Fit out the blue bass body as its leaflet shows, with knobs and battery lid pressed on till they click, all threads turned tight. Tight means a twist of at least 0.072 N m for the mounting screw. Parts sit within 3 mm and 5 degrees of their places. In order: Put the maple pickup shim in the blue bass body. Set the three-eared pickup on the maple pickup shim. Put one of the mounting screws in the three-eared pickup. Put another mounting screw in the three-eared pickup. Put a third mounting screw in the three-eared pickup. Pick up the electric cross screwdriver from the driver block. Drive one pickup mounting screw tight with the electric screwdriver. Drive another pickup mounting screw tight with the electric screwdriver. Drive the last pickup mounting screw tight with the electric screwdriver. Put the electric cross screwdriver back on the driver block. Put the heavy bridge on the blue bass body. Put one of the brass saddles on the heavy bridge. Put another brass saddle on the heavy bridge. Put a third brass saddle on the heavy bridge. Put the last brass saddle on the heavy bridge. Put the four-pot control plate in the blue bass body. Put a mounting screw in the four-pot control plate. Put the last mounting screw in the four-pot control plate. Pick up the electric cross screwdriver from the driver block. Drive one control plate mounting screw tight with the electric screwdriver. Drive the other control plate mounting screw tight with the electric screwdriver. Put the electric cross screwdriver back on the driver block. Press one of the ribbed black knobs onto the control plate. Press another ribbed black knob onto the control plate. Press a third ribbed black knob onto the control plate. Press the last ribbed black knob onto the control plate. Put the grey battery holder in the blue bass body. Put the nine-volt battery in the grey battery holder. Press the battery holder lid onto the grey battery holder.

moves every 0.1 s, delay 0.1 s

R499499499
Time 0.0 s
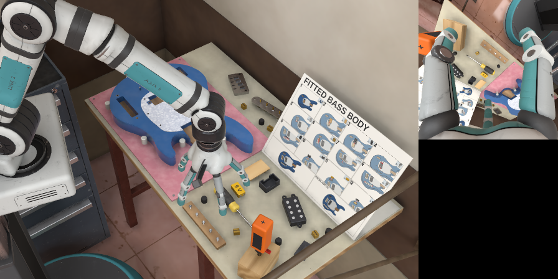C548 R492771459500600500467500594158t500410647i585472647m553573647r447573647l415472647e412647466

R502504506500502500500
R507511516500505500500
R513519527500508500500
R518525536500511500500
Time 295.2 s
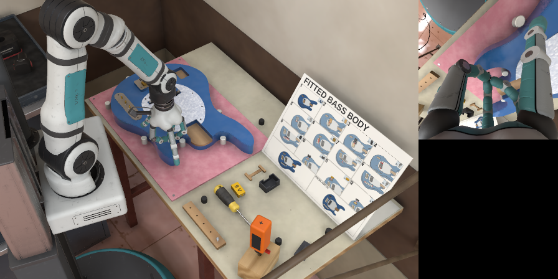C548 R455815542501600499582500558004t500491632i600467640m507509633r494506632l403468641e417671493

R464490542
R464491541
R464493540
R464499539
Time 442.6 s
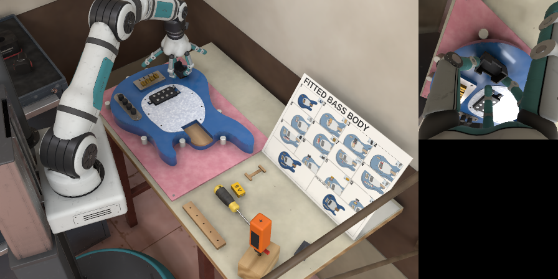C548 R461818626498600502531503405057t500463646i613463629m521529648r479530647l387463629e430706542

hold
hold
R500498499
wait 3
R500503499495500505500
R501506499491501510500
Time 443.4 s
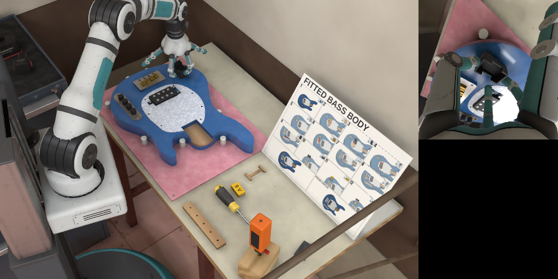C548 R461818626497600501531502405057t500463646i613463629m521529648r479530647l387463629e431708543

R501507500493501508500
R500504499
hold
hold
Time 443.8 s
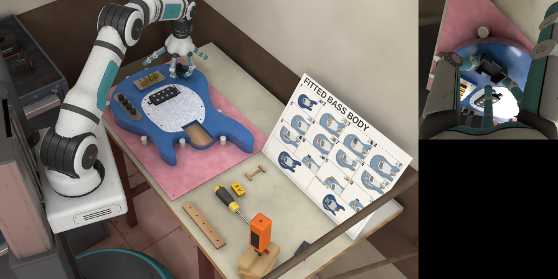C548 R462821626488599493531497405057t500462647i613463629m521528647r479530647l387463629e434714546

R499501498t500502500m499500499
Rt500504500m500502499
Rt500505500m500502499
Rt500506500m500500499
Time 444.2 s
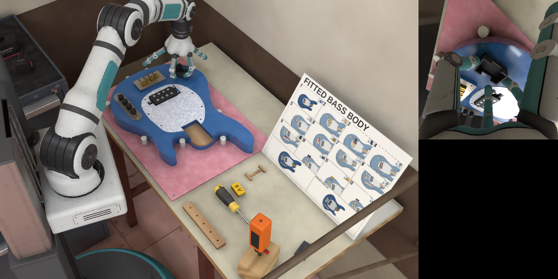C548 R462821626488599493531497405058t500463647i613463629m521530647r479530647l387463629e434714546

R499498499t500506499m499498499
R499493499t500505498m498495499
R499489498
R500491498
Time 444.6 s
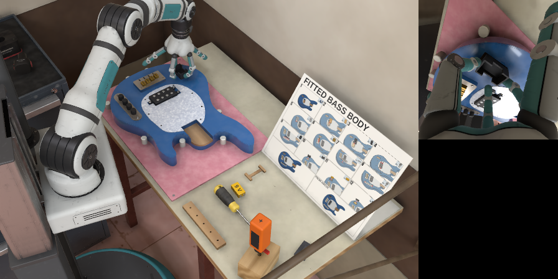C548 R461819626488599493531497405057t500465647i613463629m522532647r479530647l387463629e433713545

R500496499
hold
hold
hold
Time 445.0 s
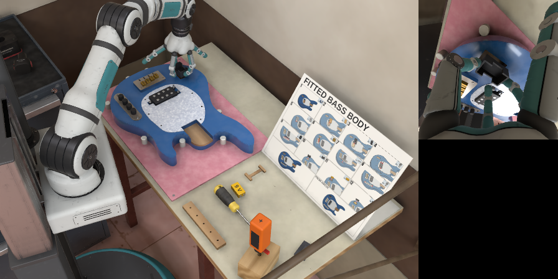C548 R462819626488599493531497405057t500465647i613463629m521532647r479530647l387463629e433712545

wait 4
R498502500501499501500
R497505501501498502500
R498505501
R500503500
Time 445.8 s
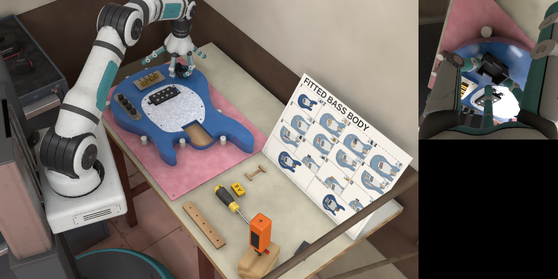C548 R461821627486599494532499405057t500465647i613463629m521532647r479530647l387463629e434714546

R500502499
R499502498t500496500m498494499
Rt500494500m499493499
R499500498500499500500t500493500m500492499
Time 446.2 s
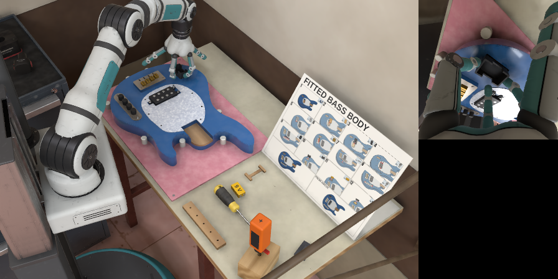C548 R461822627486599494532499405058t500462647i613463629m521530647r479530647l387463629e434714546

Rt500497500m500492499
R499499500t500502500m500492499
Rt500504500m498492499
Rt500504500m497492498
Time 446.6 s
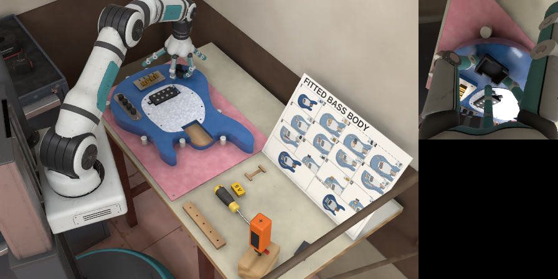C548 R461822627486599494533498406058t500462647i613463629m522529648r479530647l387463629e434715546

R499498500m496492497
R499493500t500502500m496493498
R499489500t500503500m496494498
R499491500t500505500
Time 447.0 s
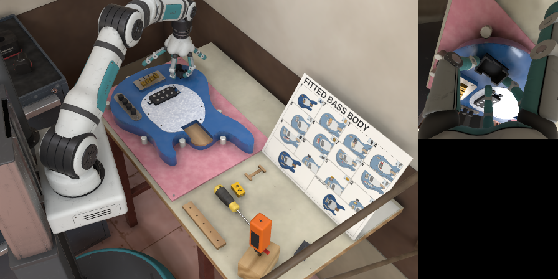C548 R461820627486599494533499406057t500462647i613463629m521529647r479530647l387463629e434714546

Rt500507499m496495498
Rt500507498m497495498
R499498499t500508496m499495498
hold
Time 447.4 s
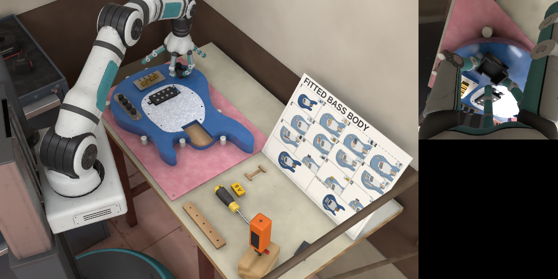C548 R461819627486599494533499406057t500465646i613463629m521531647r479530647l387463629e434713546

hold
hold
hold
hold
R499502498506501493500
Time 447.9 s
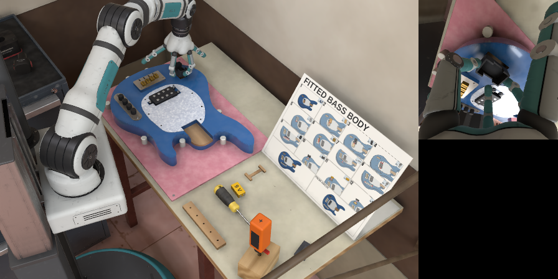C548 R461819627486599494533499406057t500466646i613463629m522531648r479530647l387463629e434713546

R498505497511501486500
R496503496509500489500
R498502498
R500503499501500499500
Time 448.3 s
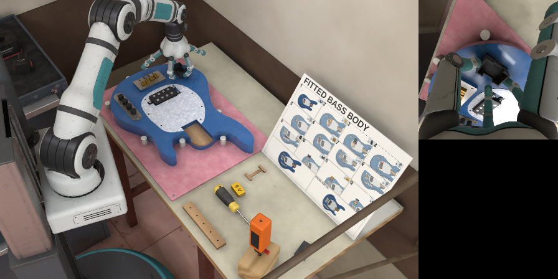C548 R460821627500600505533505406057t500466646i613463629m522531648r479530647l387463629e430706542

R500502499
R499500498
hold
hold
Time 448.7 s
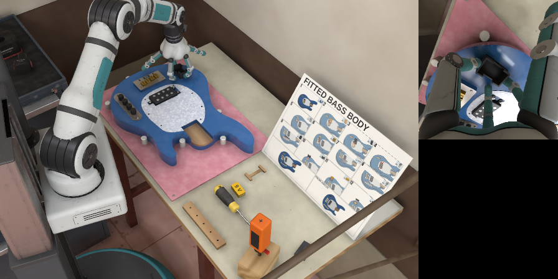C548 R461822627500600505533505406057t500466645i613463629m522531647r479530647l387463629e430706542

R499495499
R499490499
R499491499
hold
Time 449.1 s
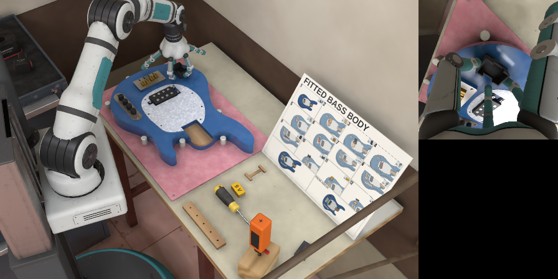C548 R461820627500600505533505406057t500466645i613463629m522531647r479530647l387463629e429705541

R500499499
hold
hold
hold
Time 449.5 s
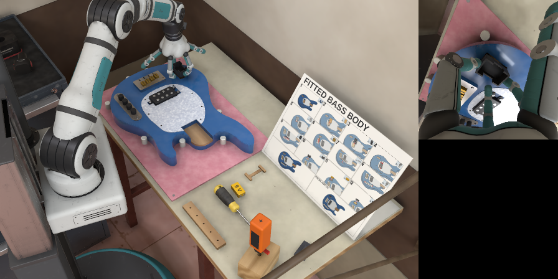C548 R461820627500600505533505406057t500466645i613463629m522531647r479530647l387463629e429705541

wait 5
R499502499
R500505499501501500500
R500506499
R500504499
R499501499
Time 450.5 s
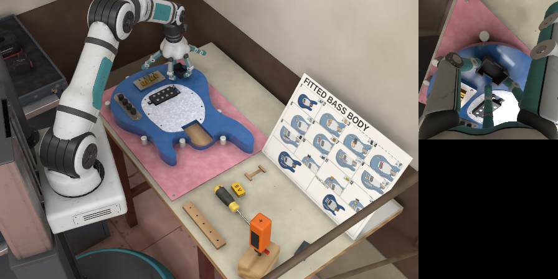C548 R461822627500600506532505405057t500466645i613463629m522531647r479530647l387463629e430706542

hold
hold
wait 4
Rt500491500m504505500
Rm503505500
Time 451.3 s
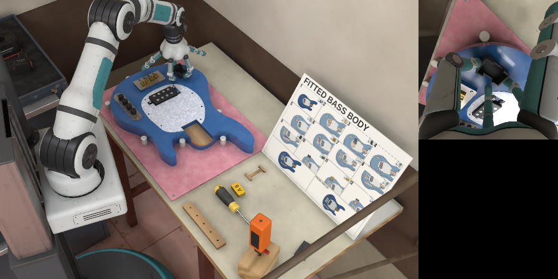C548 R461822627500600506532506405058t500464645i613463629m522532647r479530647l387463629e430706542

Rt500492499m503505500
Rt500496500m502503500
Rt500500501m501500500
Rm500499499
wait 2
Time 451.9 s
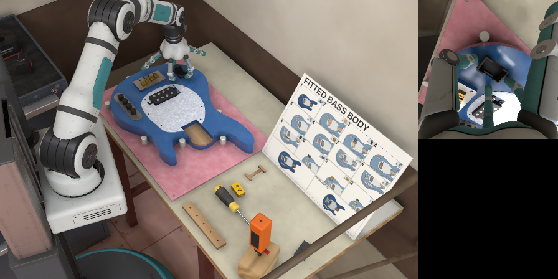C548 R461822627500600506532506405066t500457646i613463629m525535647r479530647l387463629e430706542

hold
R501489495
R504480488
R510480472
R516487456499501500500
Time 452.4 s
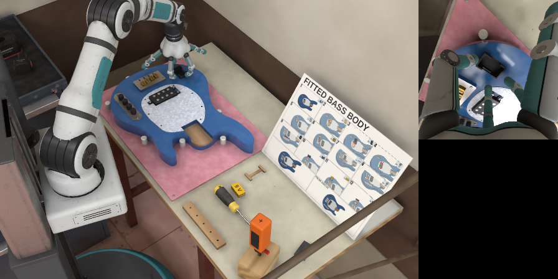C548 R462817624500600506532506405066t500457646i613463629m525535647r479530647l387463629e430700537

R519493449499502500500
R519497448
R519499448499501500500
R520500448
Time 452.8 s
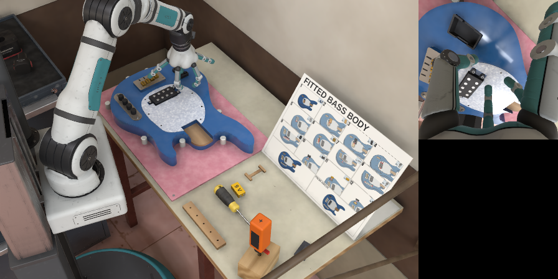C548 R471815602500600506530505405066t500457646i613463629m525535647r479530647l387463629e432690525

R520500448498501500500
R519499448498502500500
R519499449
R519499448499501500500
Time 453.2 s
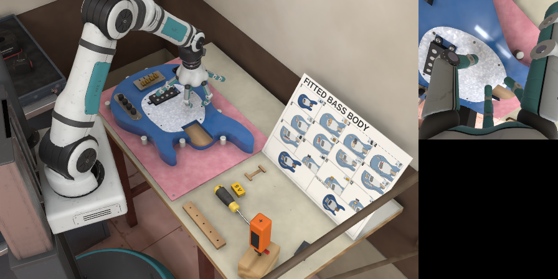C548 R479815579500600504528504404066t500457646i613463629m525535647r479530647l387463629e434684514

R520499448
R520499448499501499500
R520499449498502499500
R519499449
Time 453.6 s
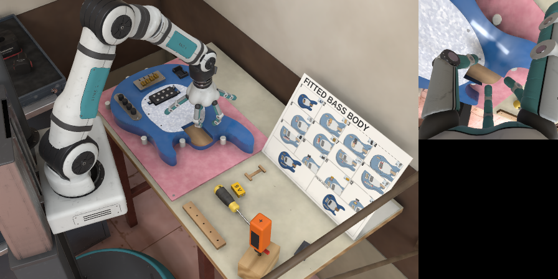C548 R489815554500600503526503403066t500457646i613463629m525535647r479530647l387463629e436680504

R519500448499501500500
R520499448499501500500
R520499448499501500500
R519500448498501500500
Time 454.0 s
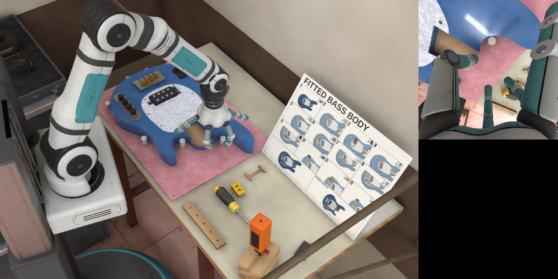C548 R497815534500600502525502403066t500457646i613463629m525535647r479530647l387463629e438678495

R519501449498502500500
R519502449
R519508451499501499500
R516513456499501499500
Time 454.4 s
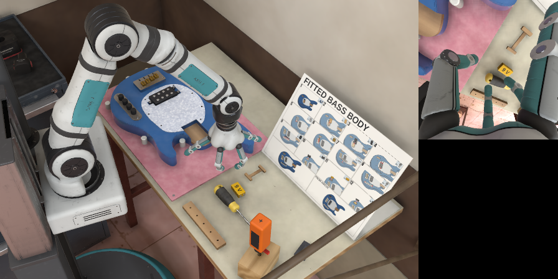C548 R506816512500600501523501403066t500457646i613463629m525535647r479530647l387463629e443678487

R510517472
R504518488
R500512497
R499503499
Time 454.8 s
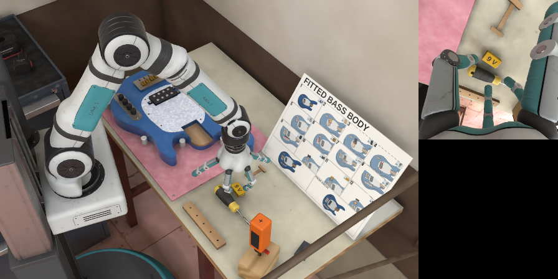C548 R509824502500600500522500402066t500457646i613463629m525535647r479530647l387463629e449681486

hold
hold
Rr493510499
Rr488516502
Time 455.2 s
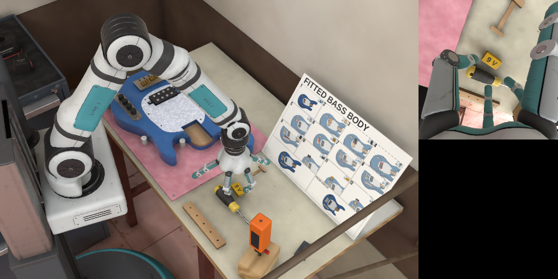C548 R509824502500600500522500402066t500457646i613463629m525535647r478530647l387463629e448681486

Rr488516502
Rr488516501
Rr488516499
Rr488517498
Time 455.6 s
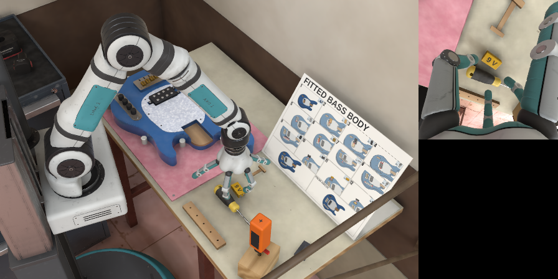C548 R509824502500600500522500402084t500457646i613463629m525535647r462551649l387463629e448681486

Rr488516496
Rr488516495
Rr488516493
Rr489516492
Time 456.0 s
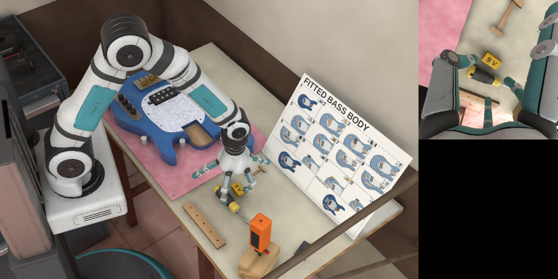C548 R509824502500600500522500402100t500457646i613463629m525535647r448571644l387463629e448681486

Rr489515491
Rr492511493
Rr494508495
Rr496506496
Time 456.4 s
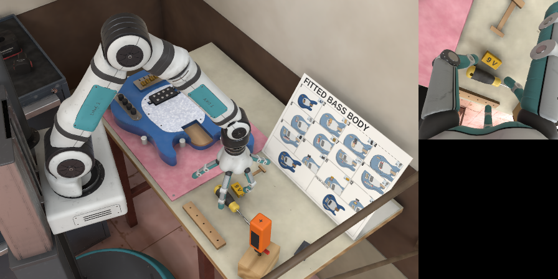C548 R509824502500600500522500402112t500457646i613463629m525535647r438585636l387463629e448681486

Rr497505497
Rr497505497
Rr497505497
R500500499r498502498
R501506499r498502498
R501514499500501500500r498502498
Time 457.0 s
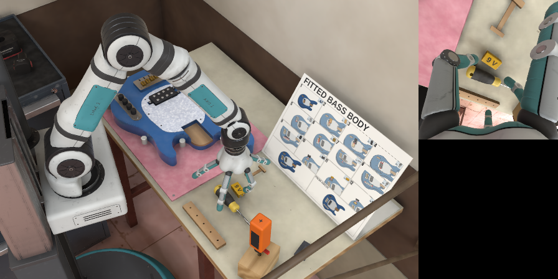C548 R510825502500600500522500402118t500458646i613463629m525535647r433593631l387463629e449682486

R501518500r499502498
R501518500r499501499
R500515499500500500500r499501499
R500511499
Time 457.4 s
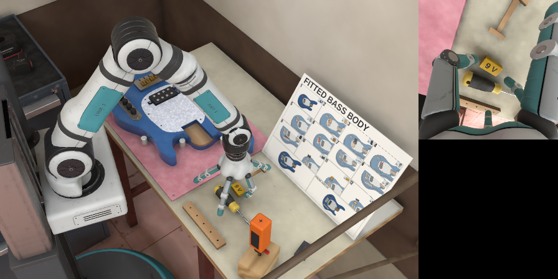C548 R510833502500600500521500402118t500458646i613463629m525535647r432594630l387463629e455686488

R499505499
R499501499
hold
hold
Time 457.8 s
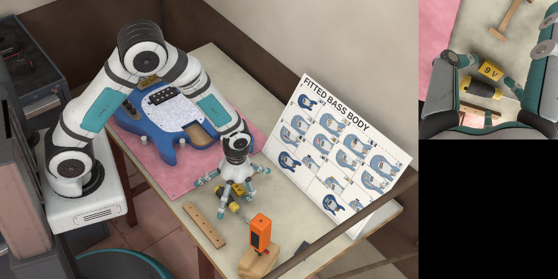C548 R510835502500600500521500402119t500458646i613463629m525535647r431595629l387463629e456687488

Rt500506501m498497501
hold
Rt500506501
Rt500508500m498497501
Rm498496500
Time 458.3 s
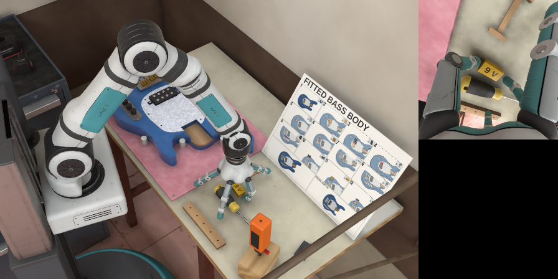C548 R510835502500600500521500402113t500464647i613463629m523532647r431595629l387463629e456687488

Rt500504499m497496500
Rm497495500
Rm497496500
Rm496495499
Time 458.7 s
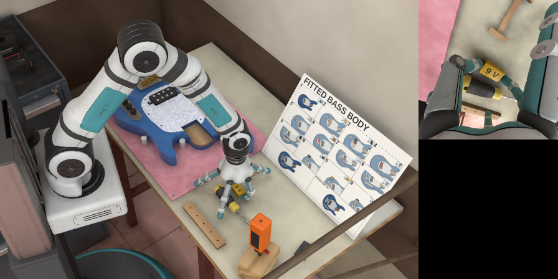C548 R510835502500600500521500402106t500469647i613463629m520527648r431595629l387463629e456687488

Rm496494498
Rt500502500m495494497
Rt500503500m496493497
Rt500505500
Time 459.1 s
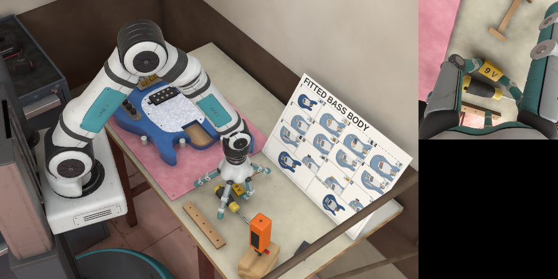C548 R510835502500600500521500402104t500468647i613463629m517525647r431595629l387463629e456687488

R501498500t500506499m497493498
R502497500t500506498m498493498
R506497501
R509497501
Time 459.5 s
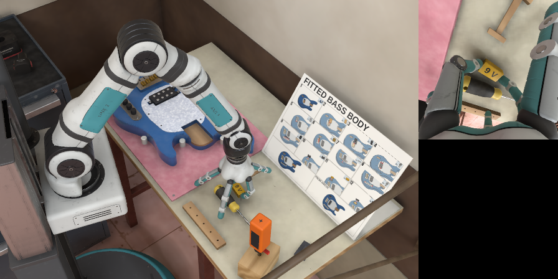C548 R511834502500600500521500402103t500469648i613463629m517525647r431595629l387463629e456687488

R510498502
R509500502
R507501501
R504502500
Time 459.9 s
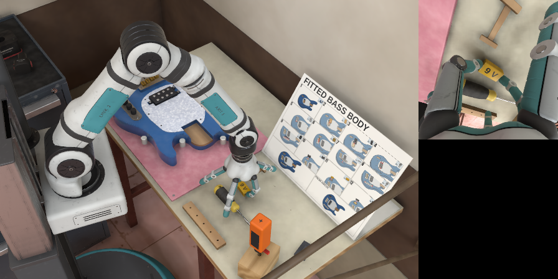C548 R516834503500600500521500402103t500470647i613463629m518525647r431595629l387463629e458689488

hold
hold
hold
hold
hold
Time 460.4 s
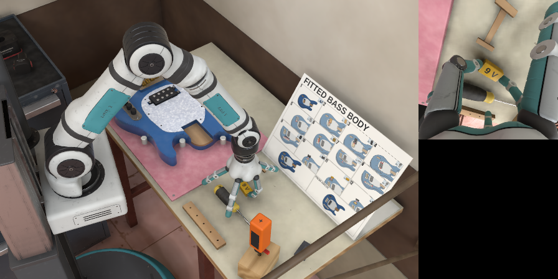C548 R516835503500600500521500402103t500470647i613463629m517525647r431595629l387463629e459689488

hold
R500500500
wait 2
R499500499
hold
Rt500496498m502503499
hold
Rt500496498
Rt500492500m503504500
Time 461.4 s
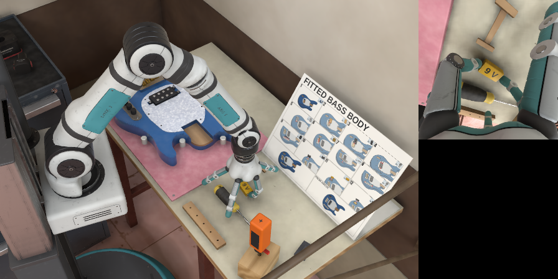C548 R516835503500600500521500402107t500466645i613463629m519527646r431595629l387463629e459689489

Rt500493501m503504501
Rt500496502
Rt500500501m502502500
hold
hold
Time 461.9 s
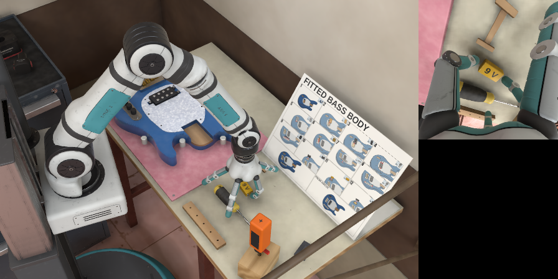C548 R516835503500600500521500402114t500461647i613463629m522532647r431595629l387463629e459689489

Rt500501500
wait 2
R500489499500496500500
R500479499500490500500
R500481499500481500500
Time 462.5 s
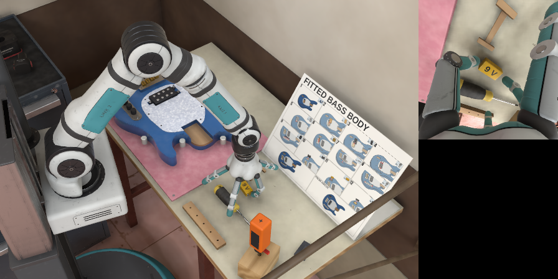C548 R516831503500600500528500404114t500461647i613463629m522532647r431595629l387463629e456687488

R501488499500473500500
R502494499500469500500
R503496499500468500500
R502497499500468500500
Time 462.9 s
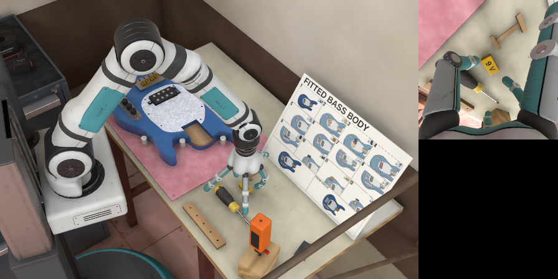C548 R517827503500600500567500426114t500461647i613463629m523532647r431595629l387463629e455686487

R501498499500468500500
R501498499500468500500
R501498498500468500500
R501498498500468500500
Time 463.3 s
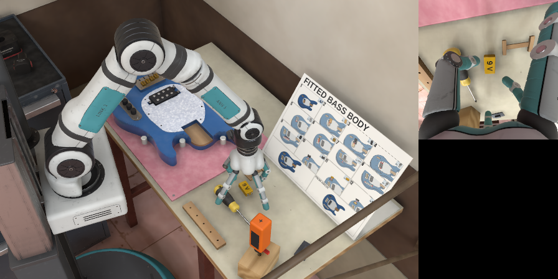C548 R518827503500600500594500466114t500461647i613463629m523532647r431595629l387463629e455686487

R502498499500468500500
R502499499500468500500
R501499499500470500500
R501499499500482500500
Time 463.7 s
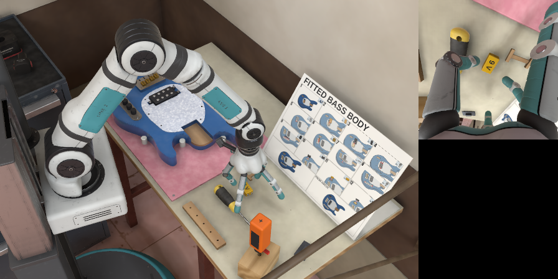C548 R519826503500600500599500514114t500461647i613463629m523532647r431595629l387463629e455686487

R500499499500494500500
hold
hold
Rt500510500m494492500
hold
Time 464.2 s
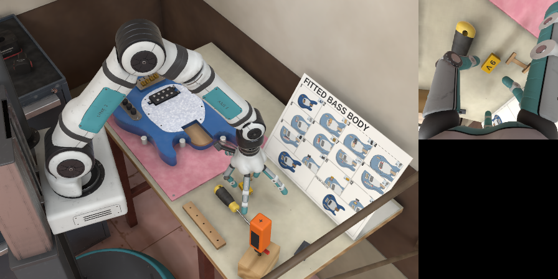C548 R519826503500600500598500519114t500462647i613463629m522531647r431595629l387463629e455686487

Rm495493500
hold
hold
hold
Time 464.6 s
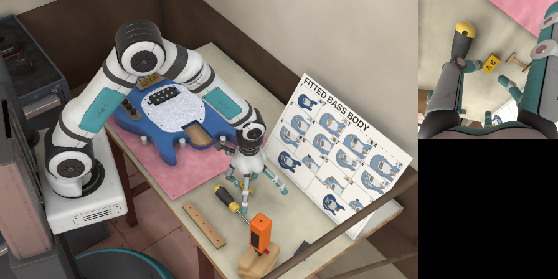C548 R519826503500600500598500519101t500471647i613463629m517524647r431595629l387463629e455686487

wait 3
R499509500
R499518500
R499519499
R500515499
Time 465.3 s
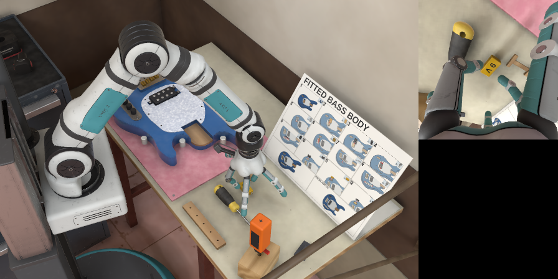C548 R519832503500600500598500519101t500471647i613463629m517524647r431595629l387463629e459689488

R499508499
hold
hold
hold
